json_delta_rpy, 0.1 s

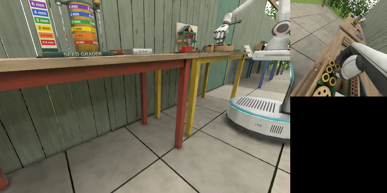R 470 190 888, 2 1 -100, 8 100 2, 22, tips 22 45 177, 34 87 178, 9 88 178, -14 60 80, -31 59 72. Base. Camera -13 1714 807, 70 -63 -33, -68 -74 -2

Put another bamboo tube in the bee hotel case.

{"arm": {"position": {"x": 0.9, "y": -2.4, "z": 11.0}, "rotation": {"roll": -0.1, "pitch": 0.0, "yaw": -1.0}, "grip": 0.19, "thumb": {"thumb_x": -0.1, "thumb_y": -1.3, "thumb_z": 0.0}, "index": {"index_x": 0.0, "index_y": 2.4, "index_z": 0.1}, "middle": {"middle_x": 0.2, "middle_y": 0.9, "middle_z": 0.0}}}
